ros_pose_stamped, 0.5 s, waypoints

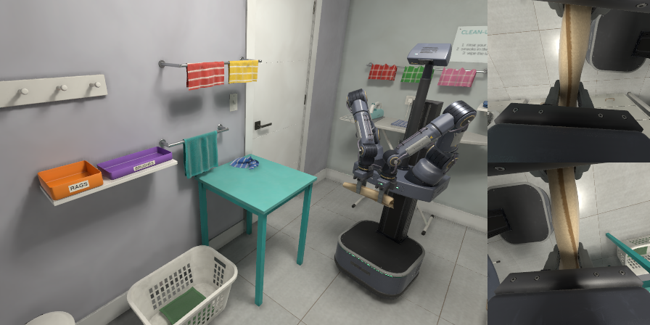R 414 -20 83, -1 0 -100, 100 -2 -1, 31. L 417 98 82, 0 0 -100, -100 2 0, 30. Base. Camera 1705 586 796, -57 -71 -40, -78 62 1
right_pose: {position: {x: 0.4137, y: -0.0203, z: 0.0826}, orientation: {x: -0.715, y: -0.700, z: 0.002, w: 0.002}}
right_gripper: {position: 0.0309}
left_pose: {position: {x: 0.4173, y: 0.0984, z: 0.0822}, orientation: {x: 0.699, y: -0.715, z: 0.000, w: 0.001}}
left_gripper: {position: 0.0298}
base: {forward: 0.0000, left: 0.0000, turn_left: 0.000}

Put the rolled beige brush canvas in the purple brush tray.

right_pose: {position: {x: 0.4138, y: -0.0200, z: 0.0830}, orientation: {x: -0.715, y: -0.699, z: 0.001, w: 0.002}}
right_gripper: {position: 0.0270}
left_pose: {position: {x: 0.4170, y: 0.0987, z: 0.0824}, orientation: {x: 0.699, y: -0.716, z: 0.000, w: 0.001}}
left_gripper: {position: 0.0262}
base: {forward: 0.0153, left: 0.0160, turn_left: -0.042}
